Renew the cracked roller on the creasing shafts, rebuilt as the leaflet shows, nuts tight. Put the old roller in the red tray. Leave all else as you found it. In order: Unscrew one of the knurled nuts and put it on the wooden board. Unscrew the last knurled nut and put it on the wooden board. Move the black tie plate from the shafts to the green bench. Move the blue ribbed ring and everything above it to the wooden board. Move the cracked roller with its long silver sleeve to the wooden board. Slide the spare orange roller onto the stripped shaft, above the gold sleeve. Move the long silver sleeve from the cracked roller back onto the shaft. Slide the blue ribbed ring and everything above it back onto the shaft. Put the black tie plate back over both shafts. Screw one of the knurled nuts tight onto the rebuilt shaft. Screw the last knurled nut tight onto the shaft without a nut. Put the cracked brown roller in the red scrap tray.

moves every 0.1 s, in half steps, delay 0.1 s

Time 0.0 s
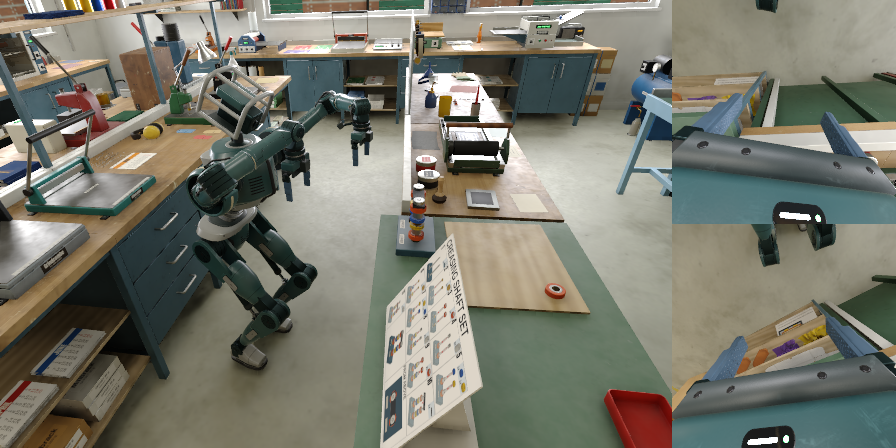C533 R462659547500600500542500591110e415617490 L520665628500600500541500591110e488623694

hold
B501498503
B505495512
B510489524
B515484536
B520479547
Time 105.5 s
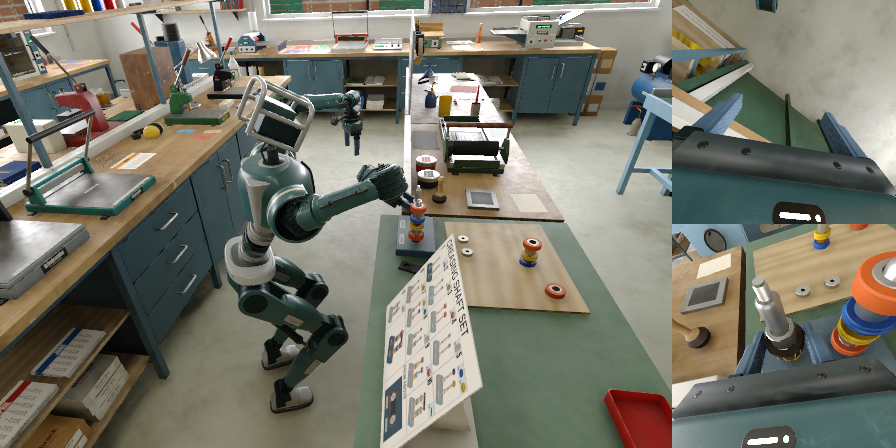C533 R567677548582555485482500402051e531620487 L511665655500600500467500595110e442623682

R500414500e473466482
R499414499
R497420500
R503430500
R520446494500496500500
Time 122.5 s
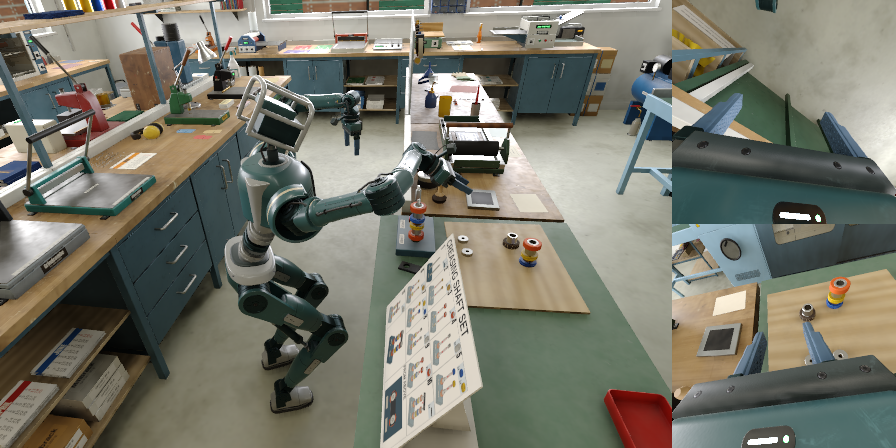C533 R606656537583555494494500400051e527623472 L511665655500600500467500595110e442623682

R578560456501494499500
R568572455500494500500
R558580456500494500500
R548584458
R538582462500496500500
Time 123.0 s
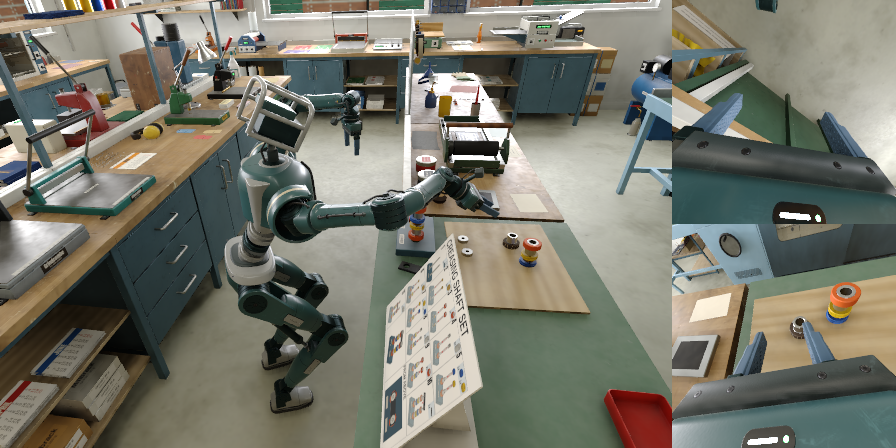C533 R625672525584555499499500400051e530633469 L511665655500600500467500595110e442623682

R524566470e503526492
R513546482500496500500
R506522492
R501510496
hold
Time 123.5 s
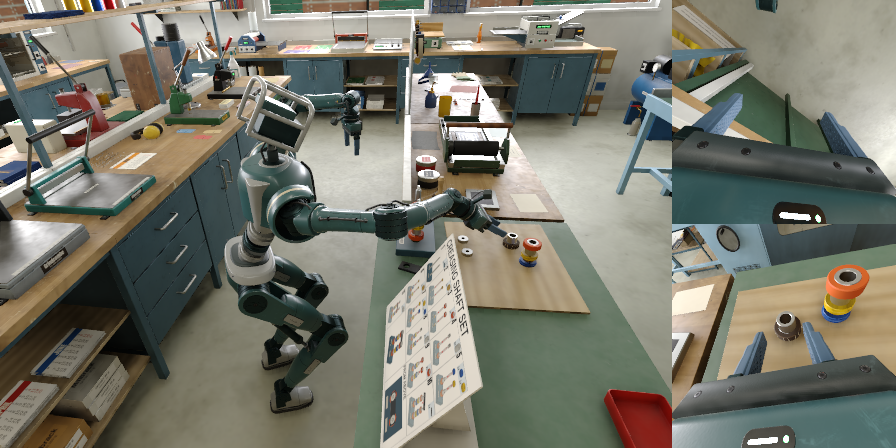C533 R629685519584555501501500400051e531640467 L511665655500600500467500595110e442623682

hold
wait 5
R508506500
R521514499
R531524497
R537526497501500499500
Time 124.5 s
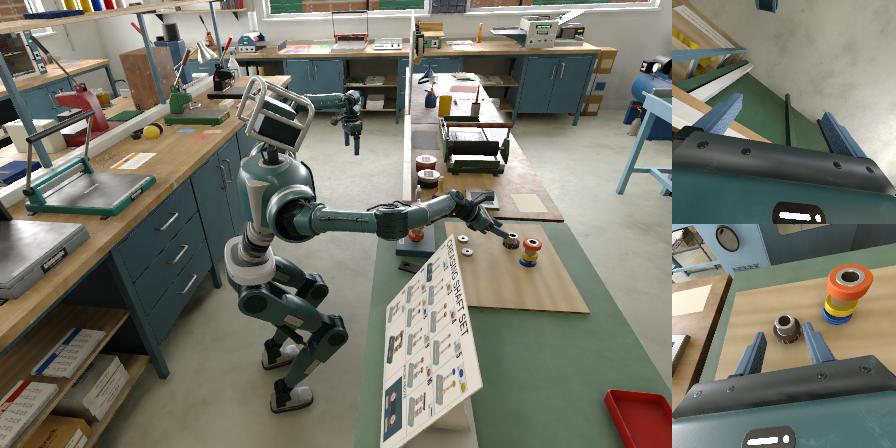C533 R632687519584555501501500400051e532641468 L511665655500600500467500595110e442623682

R538524499
R534522500
R524518501
R517510500
R510504499
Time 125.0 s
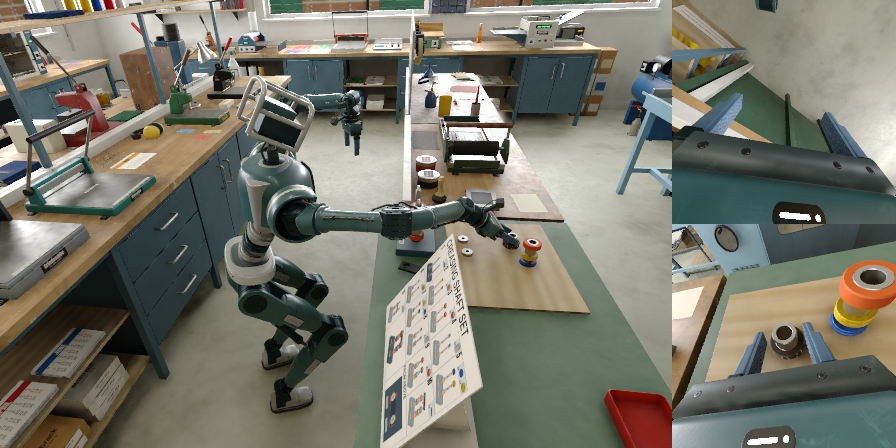C533 R640693519584554501501500400051e536645475 L511665655500600500467500595110e442623682

R503502500
hold
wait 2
R500500500500500500467
hold
hold
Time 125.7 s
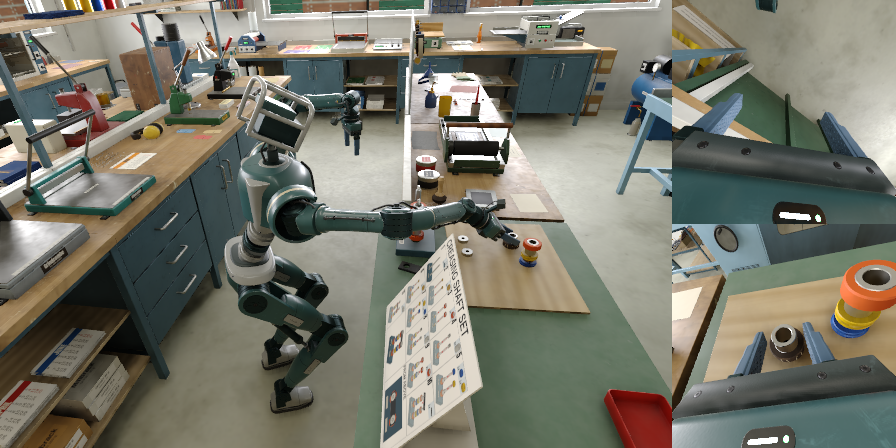C533 R641693519584554501501501400051e536645475 L511665655500600500467500595110e442623682

hold
hold
hold
hold
hold
R500482500
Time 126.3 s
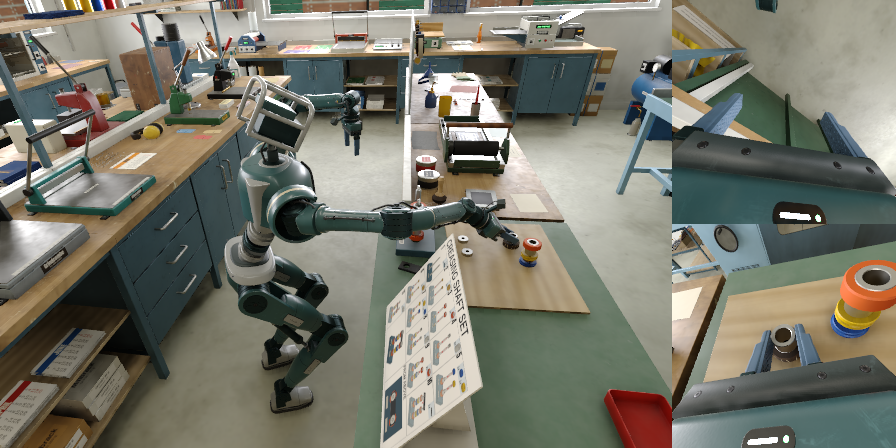C533 R641693519584554501501501400031e536645475 L511665655500600500467500595110e442623682

R497462500e496476499
R483444503499502499500
R462438507500504500500
R442432513500506500500
R428430518500506500500
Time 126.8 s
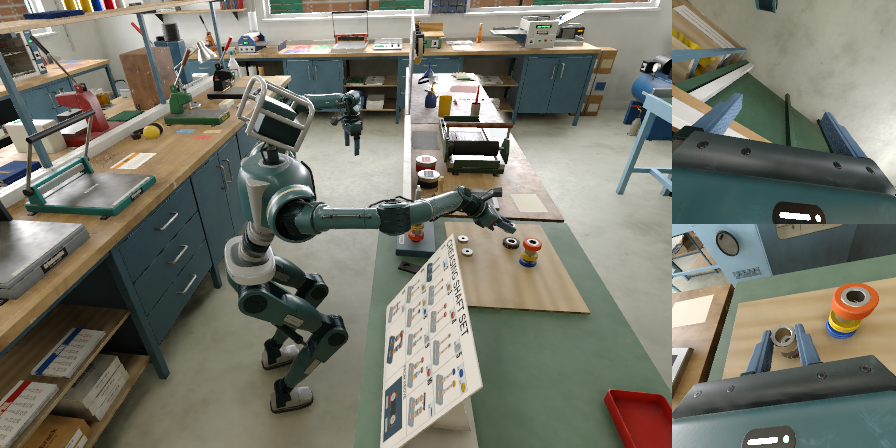C533 R636682520584554500499501400031e534640473 L511665655500600500467500595110e442623682

R418432522500506500500
R415436525499506501500e475462480
R412440528499506501500e477460489
R411444532500506500500
R408448535500506500500
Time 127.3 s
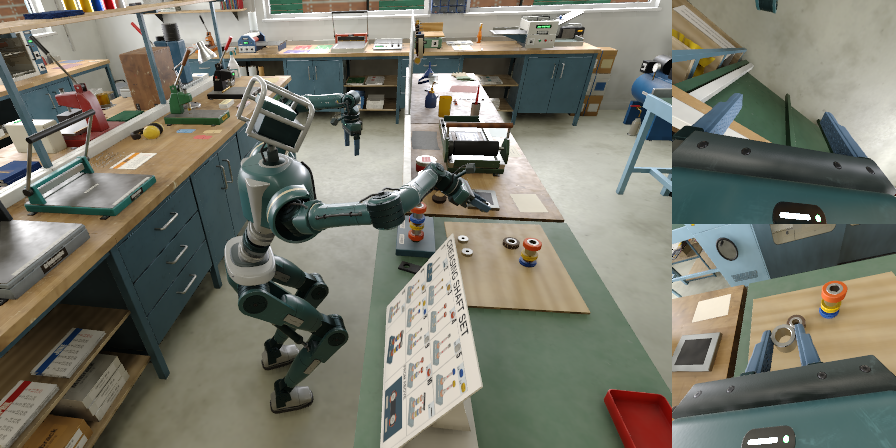C533 R614665526584554495494500400031e528631467 L511665656500600500467500595110e442623682

R407452536501506501500
R407456539501506501500
R407462542499508501500e493458524
R404466545499508501500e493454533
R404470548500506500500e494456537
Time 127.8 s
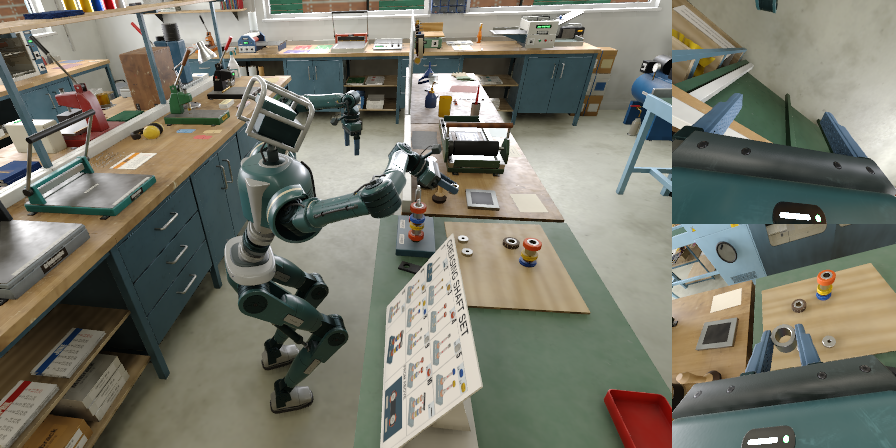C533 R590653536584554490488500401031e524622468 L511665655500600500468500595110e442623682

R405478546500506500500e497460542
R414486544499508501500e498462547
R431494535e498470544
R453498527500504500500
R476500513
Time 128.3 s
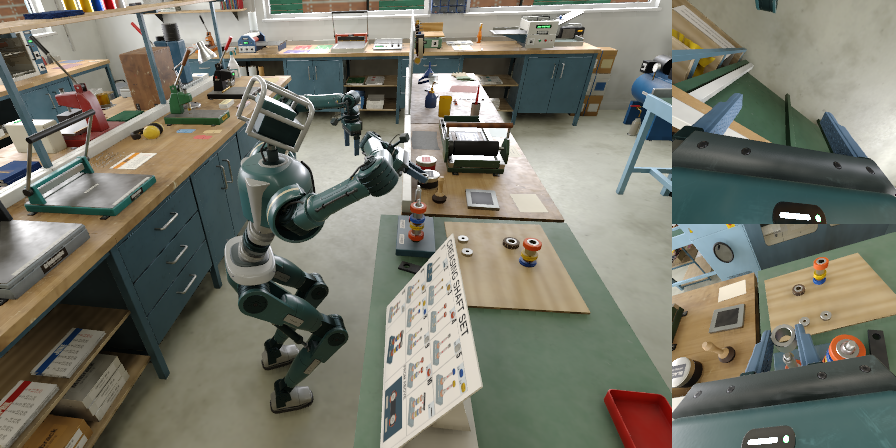C533 R568648547583554486484500401031e523612479 L511665656500600500467500595110e442623682

hold
hold
hold
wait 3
R499512501
R499524501501502501500
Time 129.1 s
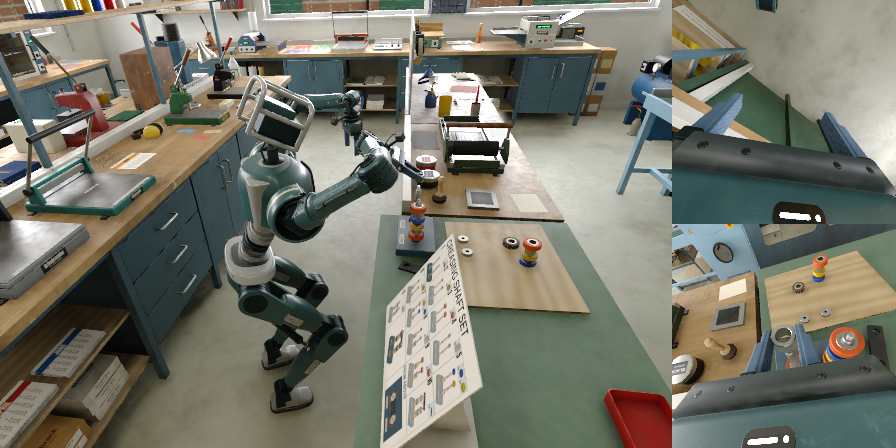C533 R567649548583554486483500402031e523611481 L511665655500600500467500595110e442623682

R501530501
R500530500500500500500
R500530500
R500526500
hold
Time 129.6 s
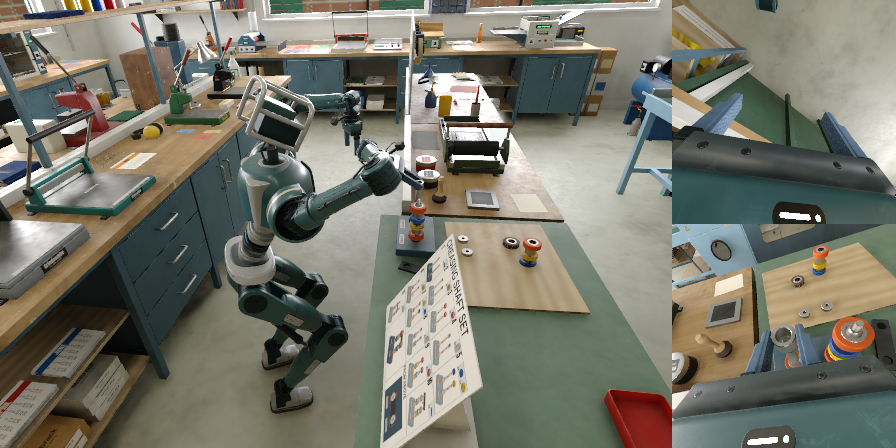C533 R567656548583554485482500402031e526613482 L511665655500600500467500595110e442623682

hold
R500500500
hold
R500502500
R500516500
R500534500
R500552500e513514510
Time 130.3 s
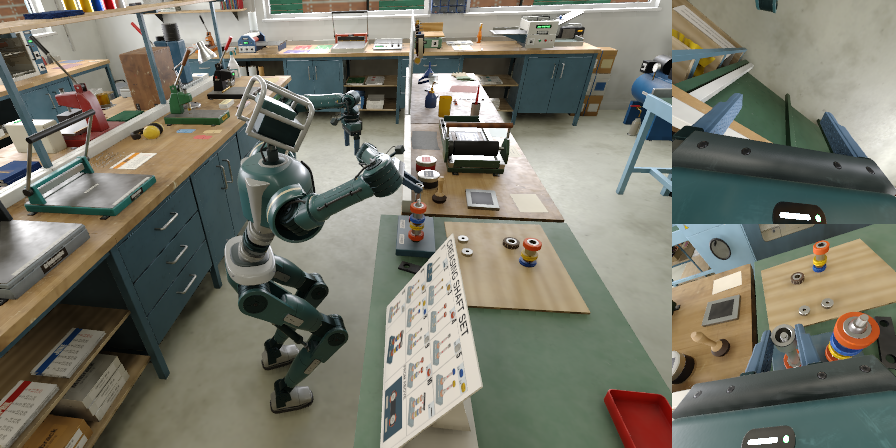C533 R566660548583554485482500402031e527615482 L511665655500600500467500595110e442623682

R501564501e514518514
R501572501e520524517
R501574501
R501568501
R501558501
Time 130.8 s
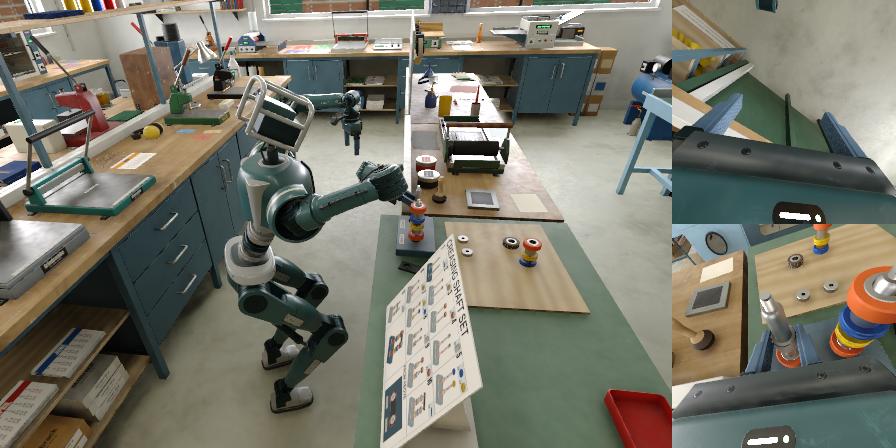C533 R566677548583554485482500402031e531620486 L511665655500600500468500595110e442623682

R501540501
R501526501
R501512501
hold
hold
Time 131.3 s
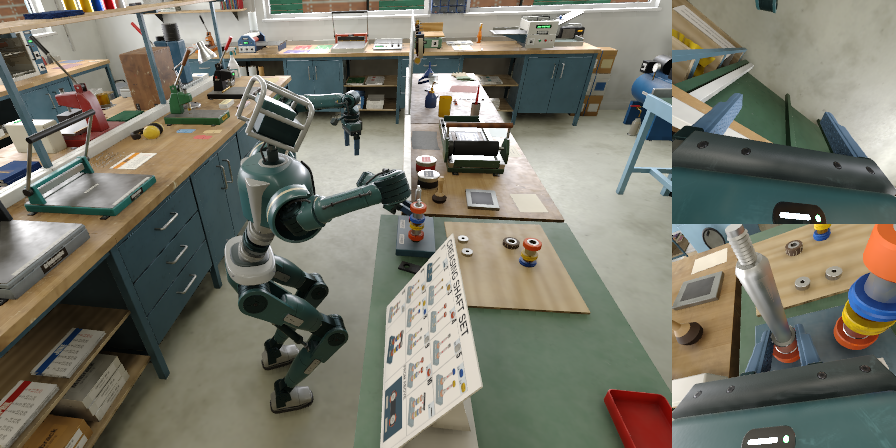C533 R566685548583554485482500402031e534625488 L511665655500600500467500595110e442623682

R501502501500500500518
hold
hold
hold
hold
hold
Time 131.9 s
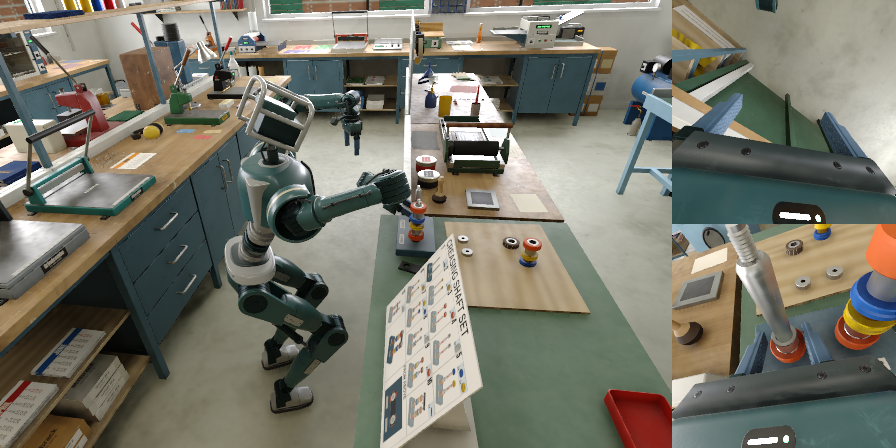C533 R567685548583554485482500402049e534625489 L511665655500600500467500595110e442623682

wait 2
R486490503
R469480506
R455470508e490474516
R450464510
R463462508
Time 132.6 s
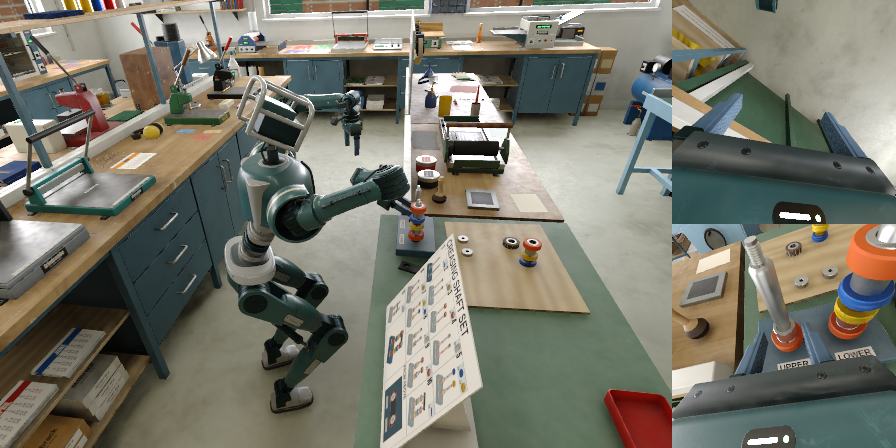C533 R560681549583554485482501402049e533622490 L511665655500600500467500595110e442623682

R484460504499502501523
R520450497499504501500
R550438493500504500500
R571434483501506501500
R579436478500506500500e483492460
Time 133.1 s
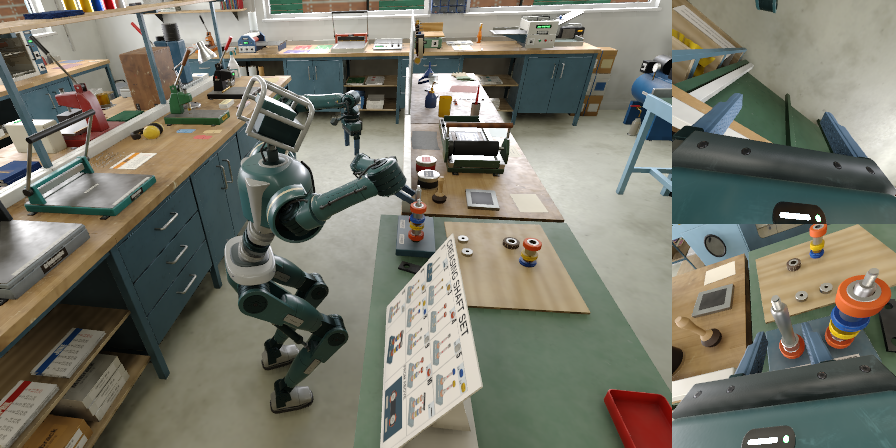C533 R563667549582554483480500402053e530617488 L511665655500600500467500595110e442623682

R586444471500506500500e486496466
R589454465e490502467
R593466458501504499500e494510469
R593476452500506497500
R593490447499506499500
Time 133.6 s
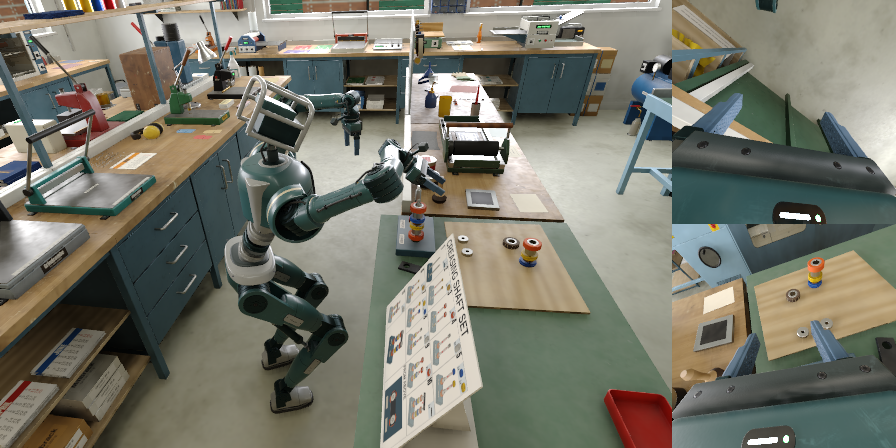C533 R586655540581555479475500403072e527617479 L511665655500600500467500595110e442623682

R591504444500506500500
R588518441501506499500
R584528439501506499500
R579540438500506500500e507526487
R574550438499506499500e507526490
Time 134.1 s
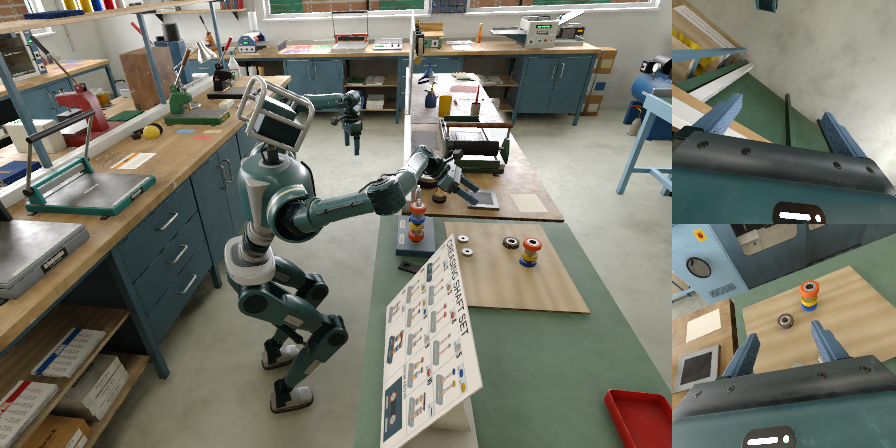C533 R610658525580555474469500405072e528624474 L511665655500600500467500595110e442623682

R567560439499504499500
R562566441500504500500
R557574441501504499500
R551578446501504499500
R543580449500504500500
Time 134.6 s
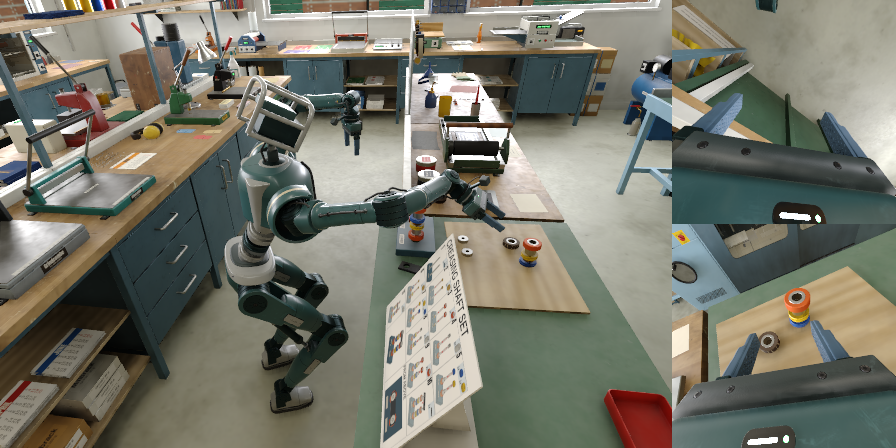C533 R626674509579555471465500406072e531633472 L511665655500600500467500595110e442623682

R535576453500504500500e511532503
R526564463500504500500
R517544477
R507522490
hold
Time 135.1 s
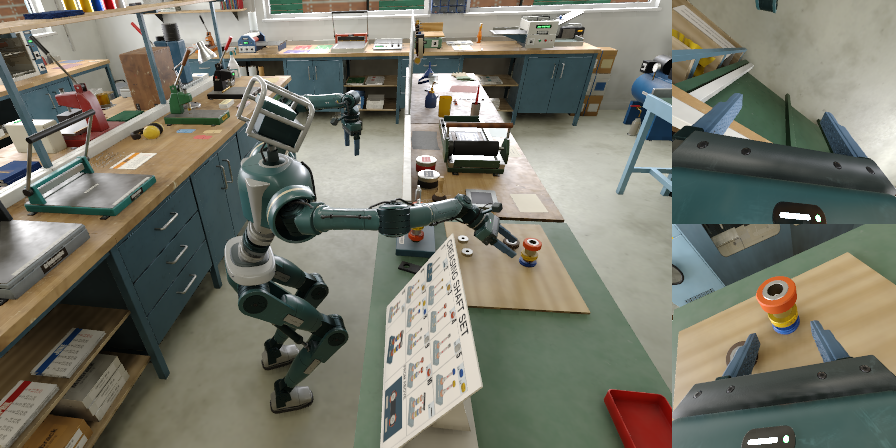C533 R634690499577555468462500407072e534641472 L511665655500600500467500595110e442623682

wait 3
R500500500
hold
hold
R510506496499502499500
R521514490
R533522487500500500500
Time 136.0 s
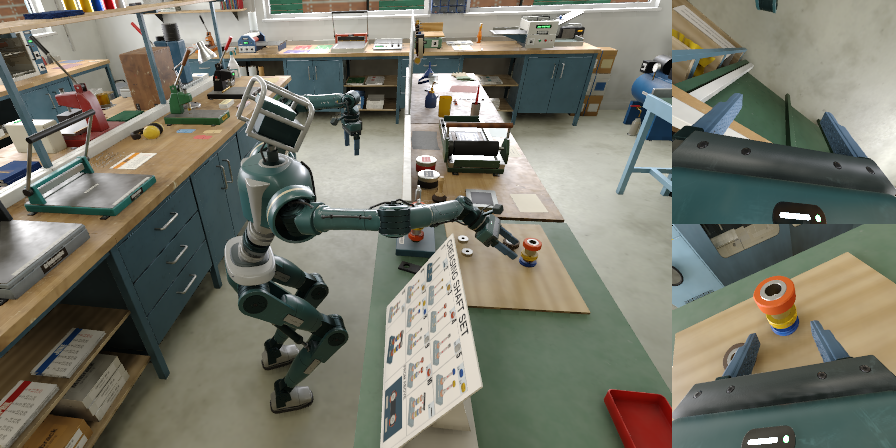C533 R635691498578554468461500408072e534642473 L511665655500600500467500595110e442623682

R537524486
R537526486
R533524487
R525518489
R516512493
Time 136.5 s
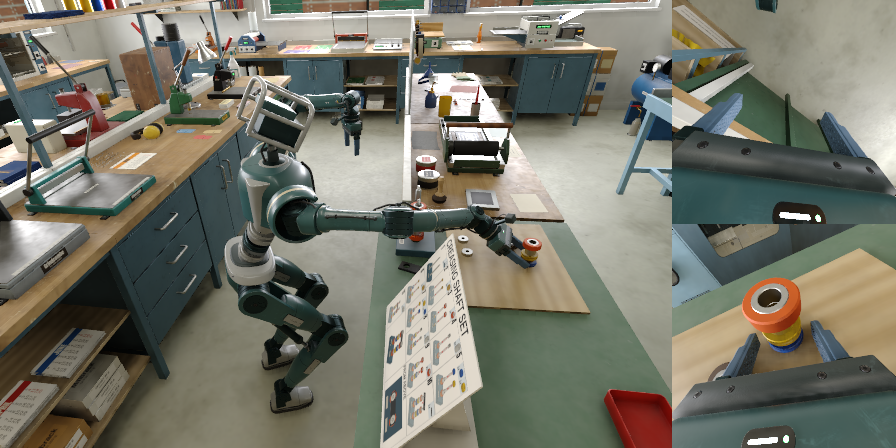C533 R644698495577555468462500408072e537647478 L511665655500600500467500595110e442623682

R508504497
hold
R500500500
hold
R500500500500500500467
hold
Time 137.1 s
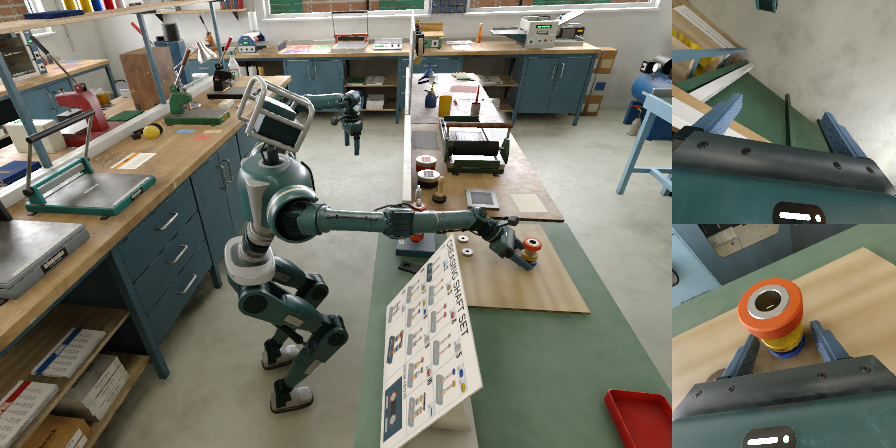C533 R646699494578554468462500408072e538648480 L511665655500600500467500595110e442623682

hold
hold
R500500500
hold
hold
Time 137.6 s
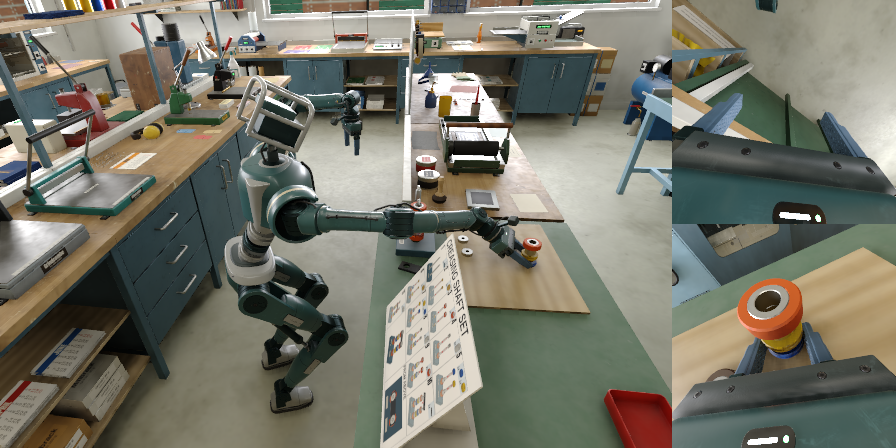C533 R646699494577554468462500408049e538648480 L511665655500600500467500595110e442623682

hold
R500484500
R499466501
R489448508
R473446521500496500500
R459442532500494500500e482458473
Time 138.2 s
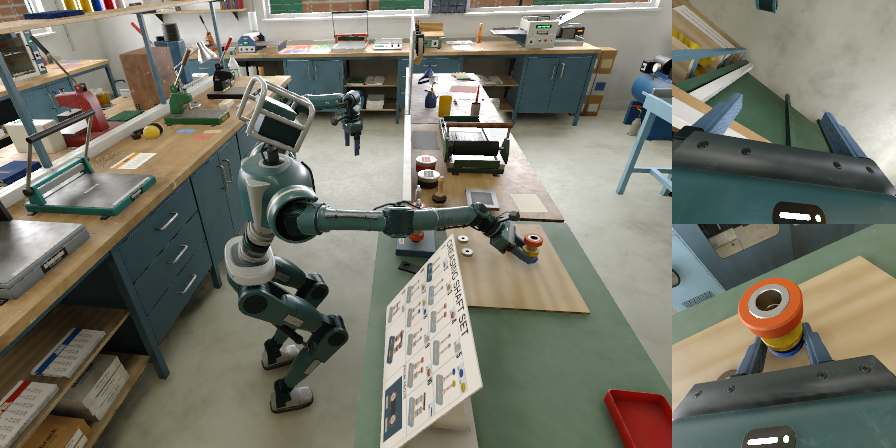C533 R645693495577555468462500408047e537646479 L511665655500600500467500595110e442623682

R448442541499494499500e479456473
R440442545499496499500
R439444546500496500500
R439446546500496500500
R438448548500494500500
